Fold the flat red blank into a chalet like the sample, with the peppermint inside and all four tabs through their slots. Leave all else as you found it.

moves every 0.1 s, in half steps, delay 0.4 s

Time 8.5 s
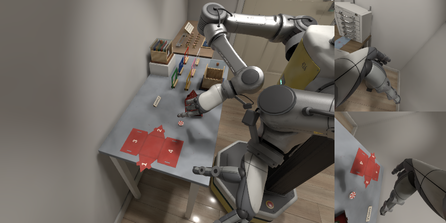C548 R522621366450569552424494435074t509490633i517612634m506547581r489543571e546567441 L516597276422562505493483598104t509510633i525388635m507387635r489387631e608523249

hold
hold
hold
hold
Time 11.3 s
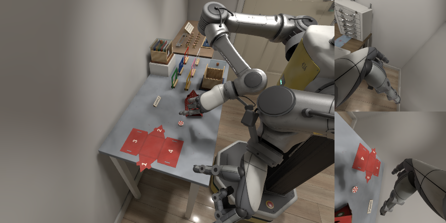C548 R523622368452567557421496439074t509490633i517612634m506547581r489543571e546566439 L516599278423564508493479598073t509510633i517388634m506453580r489457571e608524249

L511522588555506482500e489520486
L508510599563504484500e488524481
L500492604569502485500e485526481
L489472606573500489500e483530480
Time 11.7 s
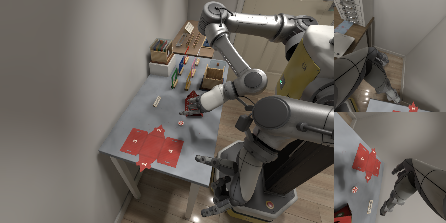C548 R523622368452567557421496439074t509490633i517612634m506547581r489543571e546566439 L519606288431568525492458590074t509510633i517388634m506453580r489457571e606527246

L474450602578496493500e483532480
L456430592583488497500e481534481
L436414571585480500500e477536482
L423410554585470500500e471540481
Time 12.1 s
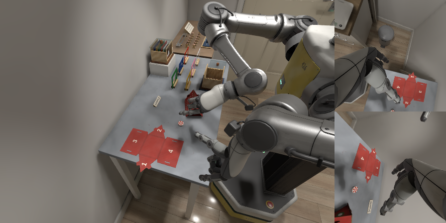C548 R523622368452567557421496439074t509490633i517612634m506547581r489543571e546566439 L520609309440558555486425565074t509510633i517388634m506453580r489457571e604531243

L414420540589458495500e458546482
L408444523593446486500e447556484
L400478495590434474500e442562483
L398522463581422463500
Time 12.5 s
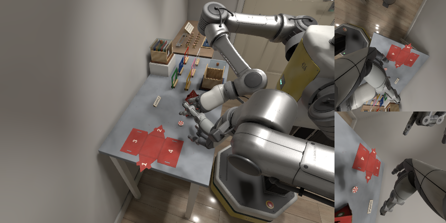C548 R523622368452567557421496439074t509490633i517612634m506547581r489543571e546566439 L511594329436522573479403512074t509510633i517388634m506453580r489457571e600538240

L408568438568416454500
L424608418557412447500
L432616401549410443500
L420588390549408447500
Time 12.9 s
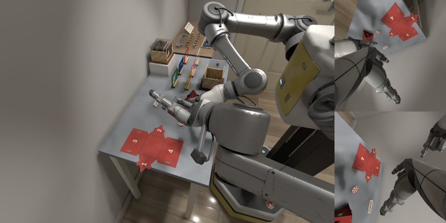C548 R523622368452567557421496439074t509490633i517612634m506547581r489543571e546566439 L491581332412491547478420444074t509510633i517388634m506453580r489457571e590547237

L407548391554408454500
L414530405555410456500
L437528434554416454500
L460530464550426452500
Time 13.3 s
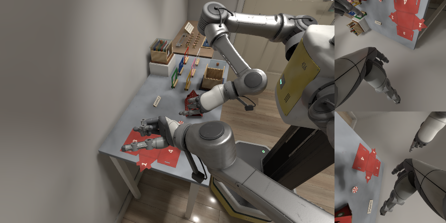C548 R523622368452567557421496439074t509490633i517612634m506547581r489543571e546566439 L472601312403519487504458409074t509510633i517388634m506453580r489457571e579561235

L479530492545438452500
L494526513541448453500e434518542
L505518530537454453500e438508544
L513508544531464456500
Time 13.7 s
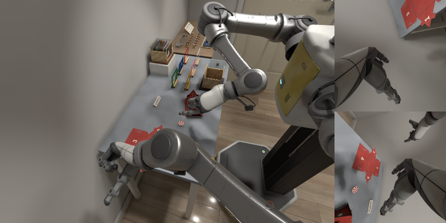C548 R523622368452567557421496439074t509490633i517612634m506547581r489543571e546565439 L455613291438561450551484416074t509510633i517388634m506453580r489457571e565572239

L519502549526472460500
L521498548523478462500
L522492545519484467500
L519490540514488474500
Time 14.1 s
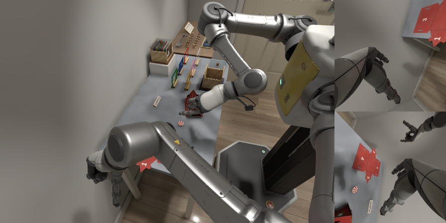C548 R523622368452567557421496439074t509490633i517612634m506547581r489543571e546565439 L455620292485590458576483437074t509510633i517388634m506453580r489457571e552576247

L517488530510492482500e476494525
L513490520506496487500
L508492512503498493500
hold
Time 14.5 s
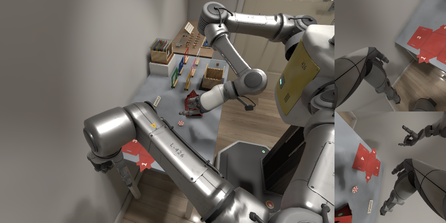C548 R523622368452567557421496439074t509490633i517612634m506547581r489543571e546565438 L460621303517595475579471446074t509510633i517388634m506453580r489457571e544578254

hold
L503498501500500500500
hold
hold
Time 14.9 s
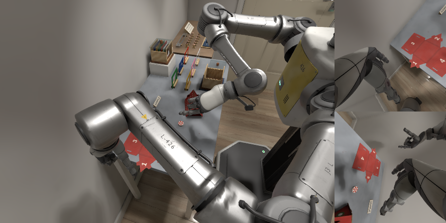C548 R523622368452567557421496439074t509490633i517612634m506547581r489543571e547566439 L462619308528594481578466448074t509510633i517388634m506453580r489457571e541576257

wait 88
R498524508t501505501i500492502e502488496 L498508508505512504500t501495501i500507501
R494548516t501508501i499488502e502492499 L494518516510526508500t501492501i499511501
R488560519t502510500i500487501e499512503 L492522517511534510500t502490501i500512501
R488562519t502510500i500489500e495536510 L490520518511534510500t502490500i500511500
R488560519t502510500i500490500e495542510 L490522518513534509500t502491499i500510496
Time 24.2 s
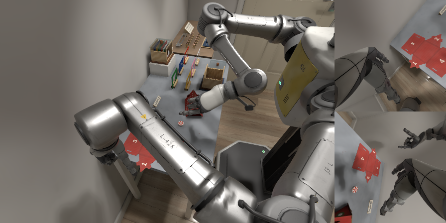C548 R523622368452567557421496439074t509490633i517612634m506547581r489543571e547566439 L462619308528594481578466448074t509510633i517388634m506453580r489457571e541576257

R488560519500500500500t502510500i500496500e495540510 L493522519513534509500t502491496i500506497
R488560519t501504500i500496500e496542509 L492522517511532510500t502493496i500504496
R490560518t501504500i500497500e496538509 L491520515511532510500t501496496i500503497
R491560520t500503500 L491522515513532509500t500497500i500503500
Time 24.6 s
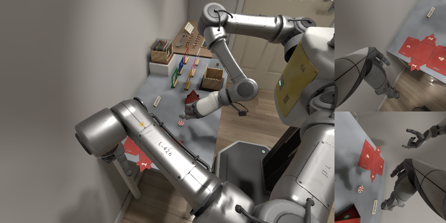C548 R521633371452567557421496439055t511502634i516597636m506547581r489543571e546568439 L460624311519597483567475430055t510499634i516402635m506453580r489457571e541580257

R490556518t501518499i501484499m500500497r500500498 L492518517511530510500t501489499i501511499m500500498r500500498
R496536512t500501500i500499500m500500499r500501500 L498512511506520506500t500498500i500501500m501500500r501500500
Rt500498500r500500501 L500502504t500493498i500506498m500500499r500500499
Rt499493500m500500502 Lt500489498i501510498m500500497r500500497
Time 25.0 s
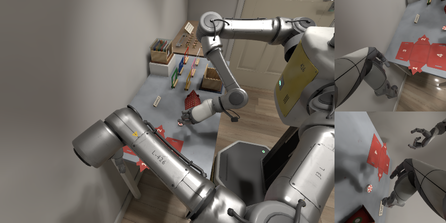C548 R518646375452567557421496439043t512510634i516590636m506547581r489543571e545576441 L457629315509599487549485414040t513488630i516411631m506453580r489457571e539584258

Rm500500501 Lt500487497i501513497
R501498502 Lt498509499i499490500m500500502r500500502
hold
L504496502
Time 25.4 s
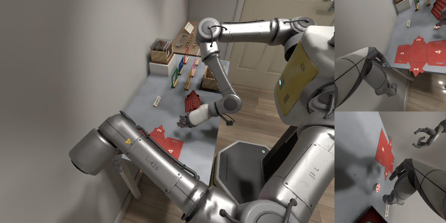C548 R516655378452567557421496439035t513515634i516586636m506547579r489544571e545581442 L455632317503600492536491407032t514483629i517416630m507453579r489457571e538587259

R501498502
L504494502
R501498502
hold
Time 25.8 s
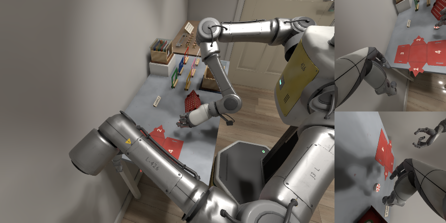C548 R516655378452567557421496439039t512513634i516588636m506547580r489543572e545581443 L455632317503600492536491407033t514483628i516415629m507453579r489457571e538587259

hold
R498514504t501503500i500497500
R495528508t501505500i500495500
R494532509
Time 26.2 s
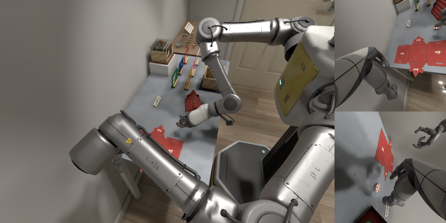C548 R516654378452567557421496439039t512513634i516588636m506547580r489543572e545581443 L455632317503600492536491407039t513487628i516411629m507453580r489457571e538587259

R494530509i500495500e500516500
R495528510t500502500i500494499e500514500
R496522509i500494499e500514500
R498520508t501503500i500495500
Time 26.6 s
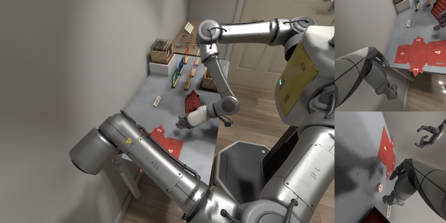C548 R515658378452567557421496439033t513517634i516585636m506547580r489543572e545583443 L455632317503600492536491407039t513487628i516411629m507453580r489457571e538587259

R499518506t501503500
R500510504t501504500i500496500
Rt501504500i500495500
R501502502
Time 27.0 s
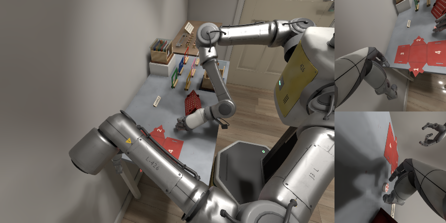C548 R513664380452567557421496439028t513519634i517578635m507547580r489543572e545586443 L455632317503600492536491407039t513487628i516411629m507453580r489457571e538587259

Rt501505500i500496500
Ri500495500
Ri500495500
Rt501506500i500494500
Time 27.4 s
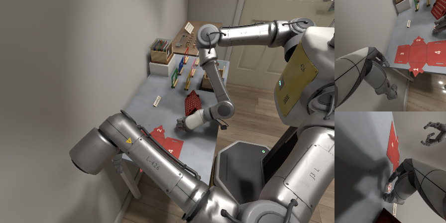C548 R513666381452567557421496439023t514521634i517574635m507547580r489543572e546588444 L455632317503600492536491407039t513487628i516411629m507453580r489457571e538587259

Ri500494500
Rt501507500i501493500
Rt501508500i501493500
R502500503t501504499i501496499 L503500501t500498498i500502498
R502488503t501508498i501492497m500500499r500500499 L504506502503506501500t501493495i500506495
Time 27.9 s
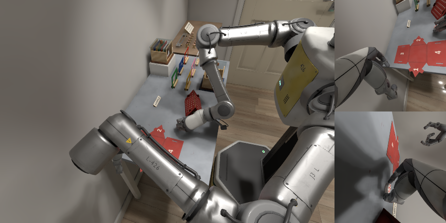C548 R513666381452567557421496439021t514522634i516569636m507547580r489543572e546588443 L455632317503600492536491407039t513487628i516411629m507453580r489457571e538588259

R501472502t501512497i502488495m500500496r500500497 L506512506507514500500t502491495i501508495
R493454493500494500500t501513497 L509514506508518502500t502490497i501509497
R483448485500486500500t501510499i501493498m500500497r500500497e501456509 L509514504508516502500i501509499
R471466473500474500500t501508499i501494499m500500497r500500497e501458509 L508514505508516502500i501504500
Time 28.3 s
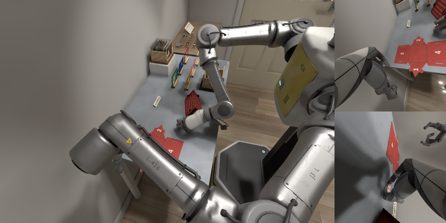C548 R513666380452567557421496439017t514523635i517566637m507547580r489543572e546588444 L455632317503600492536491407038t513487627i516412629m507453580r489457571e538588259

R460486464498466501500t501508499i501493498m500500497r500500497 L506514506507516500500t500497500i500503500
R455498462498462501500t501509498i502491497m500500497r500500497 L506516506507516500500t498506502i500503499
R455500462500462500500t501510498i502490497m500500497r500501497 L508518505507516500500t500493497i502513495m500500498r500500498
R454498461500460500500t501512498i501489497m500500497r500501497 L508516505507518500500t500497499i500502500m500501500r501500500
